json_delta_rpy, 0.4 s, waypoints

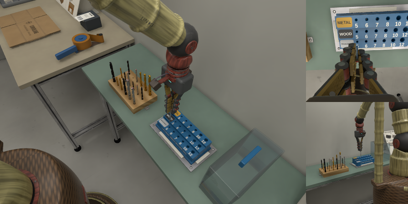R 591 88 1024, -1 0 -100, 23 -97 0, 3. Camera 360 -275 1576, 25 59 -77, 92 -40 -1

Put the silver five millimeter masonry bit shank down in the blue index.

{"arm": {"position": {"x": 2.6, "y": -0.6, "z": -22.1}, "grip": 0.00}}
